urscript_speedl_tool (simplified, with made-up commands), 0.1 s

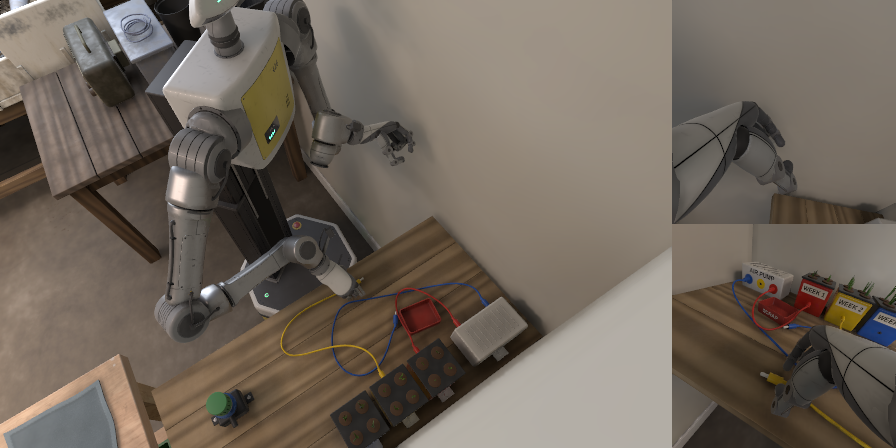R -43 1156 453, 27 94 21, 64 -1 -77, 12, tips 16 31 122, 18 71 123, 7 47 80, -11 43 71. L 121 879 712, 64 57 -51, -63 0 -78, 13, tips 16 -30 122, 18 -71 123, 7 -47 80, -11 -43 71. Base. Camera 2023, -7 86 50, 100 9 0

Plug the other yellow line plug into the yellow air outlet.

right: speedl(in_tool([0.005, -0.002, 0.041, 0.00, 0.00, 0.00]), a=5)
right: rq_move(227)
right: set_thumb([0.002, 0.009, 0.001])
right: set_index([0.002, -0.010, -0.003])
right: set_middle([0.000, 0.000, 0.000])
right: set_ring([0.000, 0.000, 0.000])
left: speedl(in_tool([0.000, 0.000, 0.000, 0.00, 0.00, 0.00]), a=5)
left: rq_move(224)
left: set_thumb([0.000, 0.000, 0.000])
left: set_index([0.000, 0.000, 0.000])
left: set_middle([0.000, 0.000, 0.000])
left: set_ring([0.000, 0.000, 0.000])
set_base([0.000, 0.000, 0.00])
